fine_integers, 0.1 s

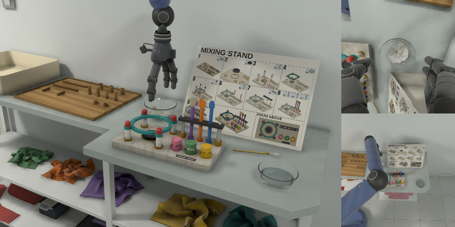R 889 -249 112, 0 0 -100, 91 42 -1, 136, tips 0 -80 177, 15 78 178, -15 78 179. Base. Camera 133 -1138 518, 62 68 -40, 75 -66 3
88873,-24948,11188,-16968,-26420,90,13572,0,-7986,17653,1517,7834,17848,-1517,7837,17858,0,0,0

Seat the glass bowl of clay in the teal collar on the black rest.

88757,-24902,10093,-16973,-26426,86,13586,0,-8027,17649,1517,7869,17839,-1517,7873,17850,5,-1,-5
